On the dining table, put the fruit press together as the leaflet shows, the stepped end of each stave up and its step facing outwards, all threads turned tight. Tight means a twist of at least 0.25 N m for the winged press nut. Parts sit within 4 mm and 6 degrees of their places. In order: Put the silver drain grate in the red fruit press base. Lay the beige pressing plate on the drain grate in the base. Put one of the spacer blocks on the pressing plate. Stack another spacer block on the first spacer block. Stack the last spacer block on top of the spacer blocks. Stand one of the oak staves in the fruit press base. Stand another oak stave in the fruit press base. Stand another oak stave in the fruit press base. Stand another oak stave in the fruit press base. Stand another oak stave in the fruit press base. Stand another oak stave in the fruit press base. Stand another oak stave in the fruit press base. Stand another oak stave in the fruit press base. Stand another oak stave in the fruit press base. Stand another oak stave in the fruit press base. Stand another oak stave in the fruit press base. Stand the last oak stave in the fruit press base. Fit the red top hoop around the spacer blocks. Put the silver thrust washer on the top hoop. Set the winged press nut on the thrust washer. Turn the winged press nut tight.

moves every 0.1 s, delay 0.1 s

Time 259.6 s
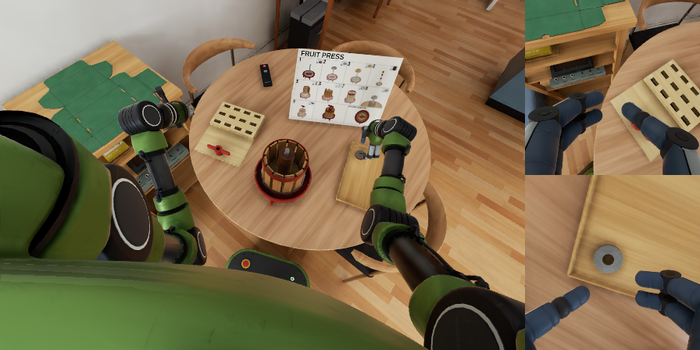C565 R608707376499600500502500400046t500468629i512531630m488531631e576637279 L427654373473582550588500547020t500519646i512481647m488482647e448654266

R504522502500505499500
R501513500
hold
hold
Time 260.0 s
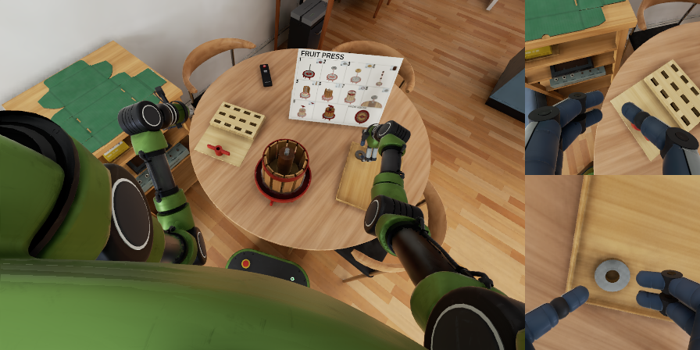C565 R609713377500600500497500400047t500468629i512532630m488531631e577635281 L427654373473582550588500547020t500519646i512481647m488482647e448654266

hold
R499503499
R499508499
R499512499
R500513499
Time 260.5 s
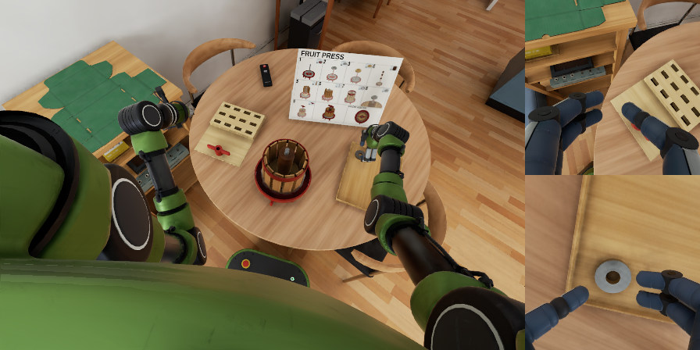C565 R609714377500600500497500400047t500468629i512532630m488531631e577634282 L427654373473582550588500547020t500519646i512481647m488482647e448654266

R500513498
R500511498
R500507499
hold
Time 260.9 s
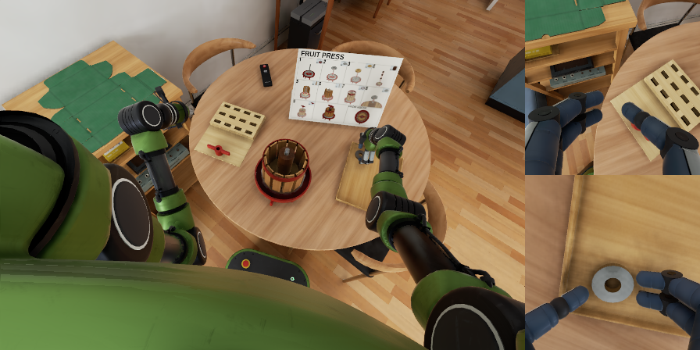C565 R609719377500600500497500400047t500468629i512532630m488531631e578633284 L427654373473582550588500547020t500519646i512481647m488482647e448654266

hold
hold
Rt500504500i500496500m500496500
Rt500505500i500495500m500495500
Rt500505500i500495500m500495500
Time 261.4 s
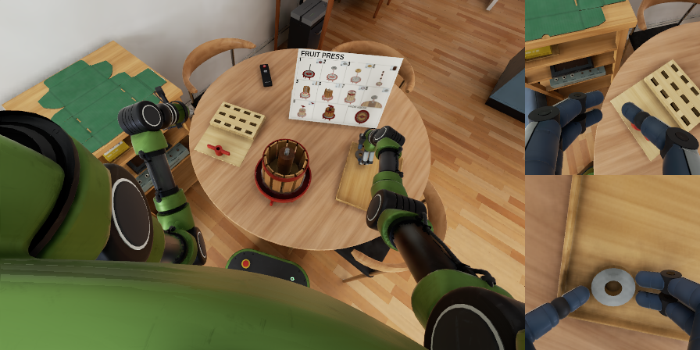C565 R609720377500600500497500400041t500470629i512529630m488529631e578632284 L427654373473582550588500547020t500519646i512481647m488482647e448654266

Rt500505500i500495500m500495500
Rt500505500i500495500m500495500
Rt500505500i500495500m500501500
Rt500501499i500499499m500499499
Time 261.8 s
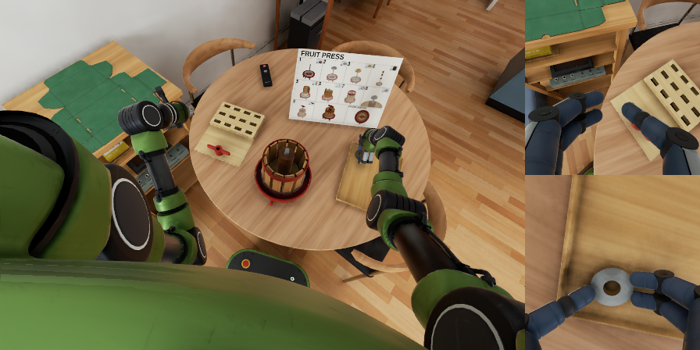C565 R609719377500600500497500400033t500475629i512525631m488525631e578632284 L427654373473582550588500547020t500519646i512481647m488482647e448654266

Rt500502499i500498499m500498499
Rt500502499m500497499
Rt500504499i500496499m500496499
Rm500495499
Rt500504499
Rt500505498i500495498m500494498
hold
Rt500506498i500494498
hold
Rt500507497i500493498m500493498
R500499499
hold
R500498499
R500497499
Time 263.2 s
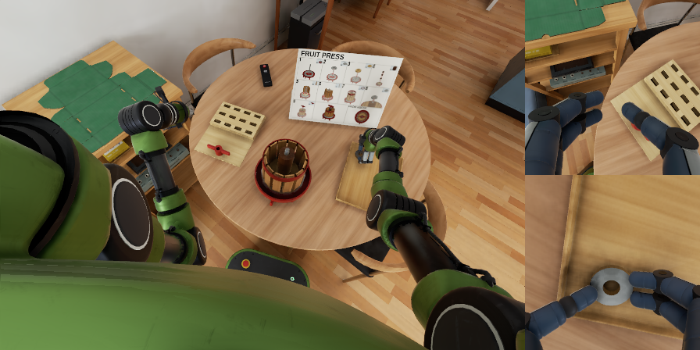C565 R609719377500600500497500400031t500476628i512524631m488525631e578633284 L427654373473582550588500547020t500519646i512481647m488482647e448654266

R500493499
R500488499
R499478499500499500500
R496468498500498500500
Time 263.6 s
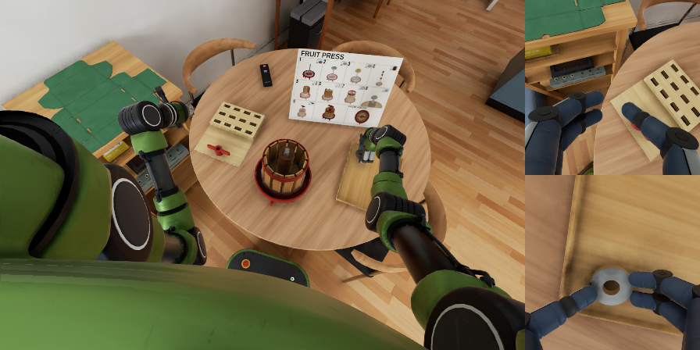C565 R609716377500600500497500400031t500476629i512524631m488525631e577634282 L427654373473582550588500547020t500519646i512481647m488482647e448654266

R487459495500495500500
R475454491500491500500
R463451486500488500500
R455451484500487500500
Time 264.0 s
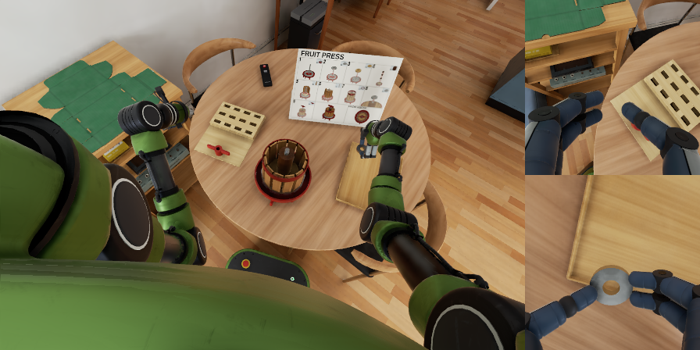C565 R602702375500600500506500400031t500476629i512524631m488524631e573639276 L427654373473582550588500547020t500519646i512481647m488482647e448654266

R450453482500486500500
R447455482500486501500
R446457481499486501500
R445457481499486501500
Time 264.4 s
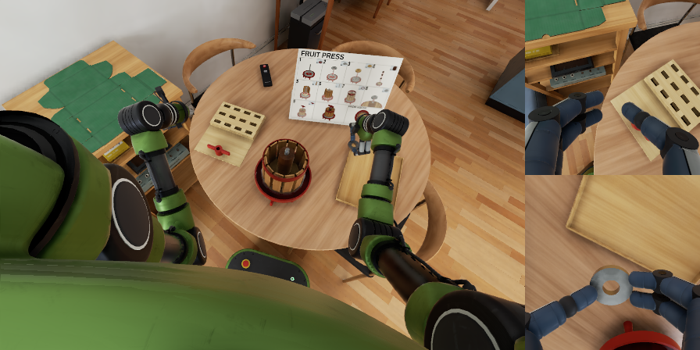C565 R585687369500600501521501402031t500476629i512524631m488524631e567644269 L427654373473582550588500547020t500519646i512481647m488482647e448654266

R445458481499486501500
R444459480499486501500
R444460480499486500500
R443461480499486500500
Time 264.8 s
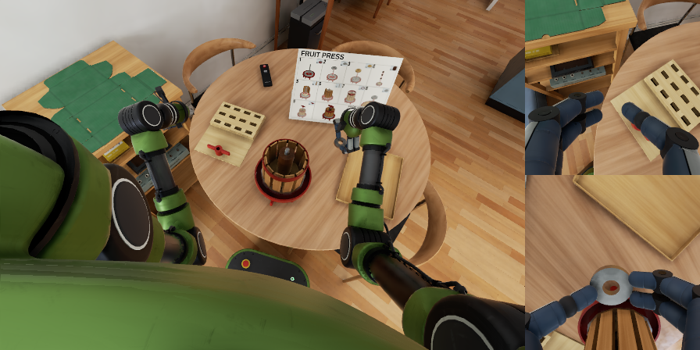C565 R567673363500600500537500407031t500476629i512524631m488524631e561646265 L427654373473582550588500547020t500519646i512481647m488482647e448654266

R443462480500486500500
R442463480500486501500
R442464480500486501500
R441466479499486501500
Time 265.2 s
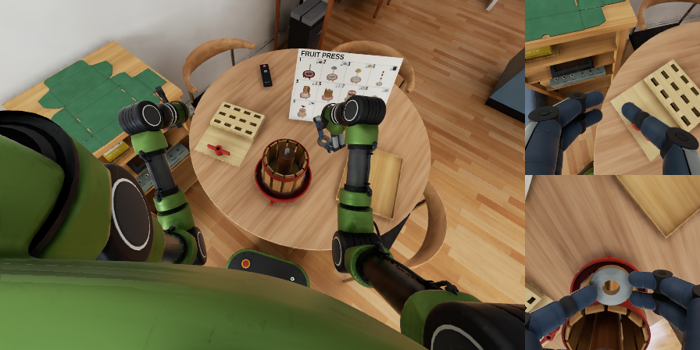C565 R548661356500600501551500414031t500476629i512524631m488524631e556647265 L427654373473582550588500547020t500519646i512481647m488482647e448654266

R441468480499486501500
R443472480499487500500
R449480482499488500500
R457492484500490500500
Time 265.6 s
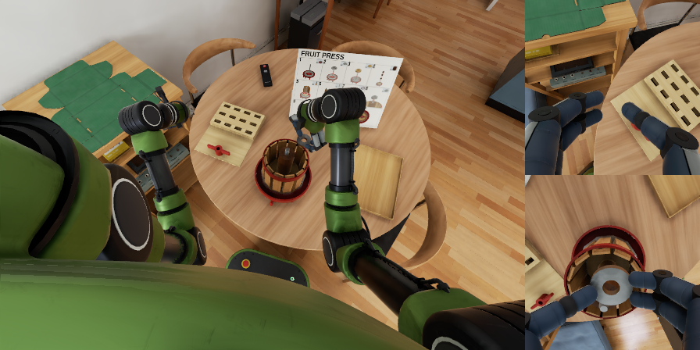C565 R529651350501600500564500423031t500476629i512524631m488524631e550646267 L427654373473582550588500547020t500519646i512481647m488482647e448654266

R469503488500492501500
R483513493
R493515496
R499511498
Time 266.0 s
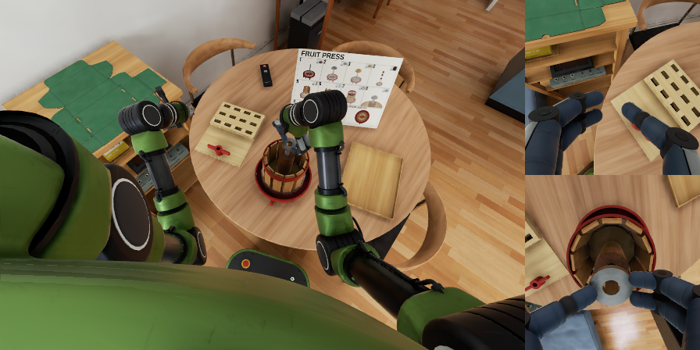C565 R521654347500600500569500427031t500476629i512524631m488524631e548647264 L427654373473582550588500547020t500519646i512481647m488482647e449654267

hold
hold
hold
R501501499m500493497
R501504499499500501500
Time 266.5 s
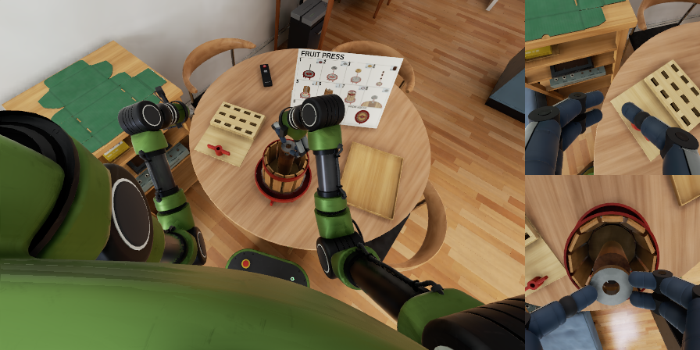C565 R521655347500600500569500428031t500476629i512524631m488524631e548647263 L427654373473582550588500547020t500519646i512481647m488482647e448654267

R500506499
R500507498
R500507498
R501507498
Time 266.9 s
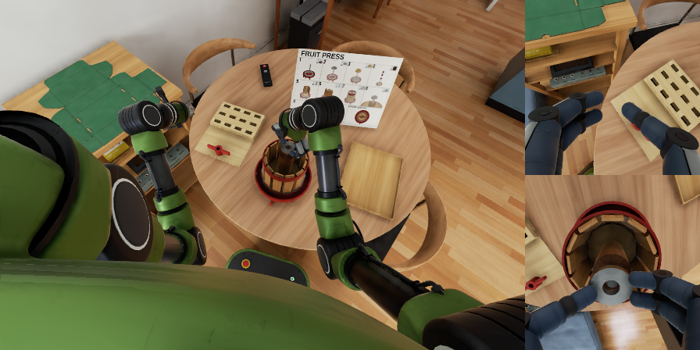C565 R521657347499600499569500428031t500476629i512524631m488524631e549647263 L427654373473582550588500547020t500519646i512481647m488482647e448654267

R501508499
R501510499
R500512499
R500512499
